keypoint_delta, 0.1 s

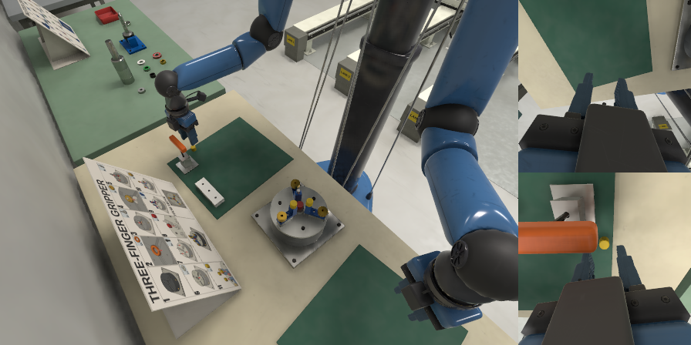R -276 695 644, 0 100 0, -79 1 62, 36. L 246 540 90, 0 100 0, -26 0 97, 35. Base. Camera 763, -4 82 57, 100 5 0

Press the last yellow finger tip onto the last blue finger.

R500501500500501500500500500 L500500500 B500500500
